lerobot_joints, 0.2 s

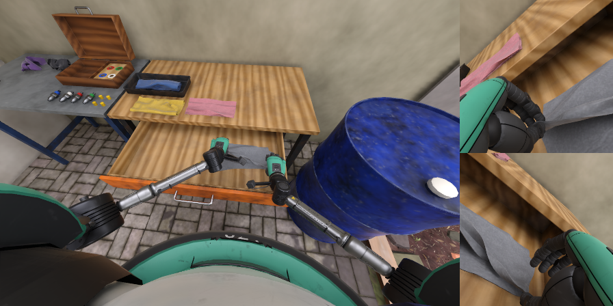R joints 10 31 -53 92 -45 -44 88, 473 -123 731, 45 -1 -89, 89 1 45, 36, tips 15 21 124, 21 72 125, 4 73 125, -13 73 122, -28 75 110. L joints 22 26 -54 90 -17 -51 68, 510 85 758, 27 -1 -96, -96 1 -27, 0, tips 15 -45 121, 19 -57 125, 4 -54 124, -12 -51 122, -27 -53 109. Torso joints 321. Base. Head 7 53. Camera 96 9 1365, 56 7 -83, 12 -99 -1
{"right_j1.pos": 10.1, "right_j2.pos": 30.9, "right_j3.pos": -52.5, "right_j4.pos": 91.5, "right_j5.pos": -45.0, "right_j6.pos": -44.0, "right_j7.pos": 88.3, "right_grip.pos": 38, "right_thumb_x.pos": 14.9, "right_thumb_y.pos": 21.0, "right_thumb_z.pos": 123.8, "right_index_x.pos": 20.9, "right_index_y.pos": 72.3, "right_index_z.pos": 125.3, "right_middle_x.pos": 3.9, "right_middle_y.pos": 72.6, "right_middle_z.pos": 125.2, "right_ring_x.pos": -12.9, "right_ring_y.pos": 73.0, "right_ring_z.pos": 121.8, "right_little_x.pos": -27.7, "right_little_y.pos": 75.2, "right_little_z.pos": 109.6, "left_j1.pos": 22.0, "left_j2.pos": 26.4, "left_j3.pos": -54.3, "left_j4.pos": 90.4, "left_j5.pos": -16.9, "left_j6.pos": -51.2, "left_j7.pos": 68.0, "left_grip.pos": 0, "left_thumb_x.pos": 15.2, "left_thumb_y.pos": -44.9, "left_thumb_z.pos": 121.3, "left_index_x.pos": 19.1, "left_index_y.pos": -57.4, "left_index_z.pos": 125.1, "left_middle_x.pos": 4.1, "left_middle_y.pos": -54.1, "left_middle_z.pos": 124.0, "left_ring_x.pos": -12.4, "left_ring_y.pos": -51.0, "left_ring_z.pos": 121.7, "left_little_x.pos": -27.0, "left_little_y.pos": -53.5, "left_little_z.pos": 109.2, "t1.pos": 320.9, "forward.pos": 0.0, "left.pos": 0.0, "turn_left.pos": 0.0, "pan.pos": 6.9, "tilt.pos": 52.8}

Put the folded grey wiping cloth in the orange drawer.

{"right_j1.pos": 10.1, "right_j2.pos": 30.9, "right_j3.pos": -52.5, "right_j4.pos": 91.5, "right_j5.pos": -45.0, "right_j6.pos": -44.0, "right_j7.pos": 88.3, "right_grip.pos": 38, "right_thumb_x.pos": 14.8, "right_thumb_y.pos": 21.2, "right_thumb_z.pos": 123.8, "right_index_x.pos": 20.8, "right_index_y.pos": 71.9, "right_index_z.pos": 125.2, "right_middle_x.pos": 3.9, "right_middle_y.pos": 72.6, "right_middle_z.pos": 125.1, "right_ring_x.pos": -12.8, "right_ring_y.pos": 73.0, "right_ring_z.pos": 121.8, "right_little_x.pos": -27.7, "right_little_y.pos": 75.4, "right_little_z.pos": 109.6, "left_j1.pos": 21.8, "left_j2.pos": 26.5, "left_j3.pos": -54.3, "left_j4.pos": 90.4, "left_j5.pos": -17.4, "left_j6.pos": -51.0, "left_j7.pos": 68.4, "left_grip.pos": 0, "left_thumb_x.pos": 18.5, "left_thumb_y.pos": -67.6, "left_thumb_z.pos": 109.4, "left_index_x.pos": 19.6, "left_index_y.pos": -38.4, "left_index_z.pos": 117.0, "left_middle_x.pos": 4.1, "left_middle_y.pos": -48.3, "left_middle_z.pos": 120.8, "left_ring_x.pos": -12.4, "left_ring_y.pos": -51.3, "left_ring_z.pos": 121.7, "left_little_x.pos": -27.1, "left_little_y.pos": -53.9, "left_little_z.pos": 109.2, "t1.pos": 320.9, "forward.pos": 0.0, "left.pos": 0.0, "turn_left.pos": 0.0, "pan.pos": 6.9, "tilt.pos": 52.8}
